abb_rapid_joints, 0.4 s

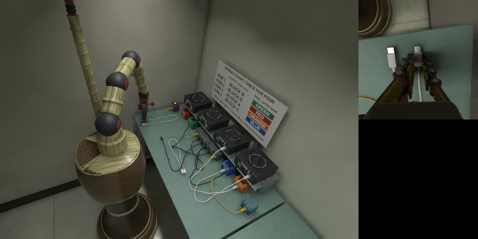R joints -64 49 21 88 8 23 -127, 277 532 23, -6 0 -100, -5 100 0, 15. Torso joints 377. Base. Camera 124 -779 1164, 27 71 -65, 95 -30 7
MoveAbsJ [-63.5,49.3,20.6,88.1,8.0,23.5,-126.9], vmax, fine, tool0;
g_MoveTo 15.4;
Set_torso [376.7];
Set_base [0.0,0.0,0.0];

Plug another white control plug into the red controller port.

MoveAbsJ [-63.5,48.3,20.4,88.7,8.0,24.1,-125.8], vmax, fine, tool0;
g_MoveTo 0.1;
Set_base [0.1,0.0,0.0];
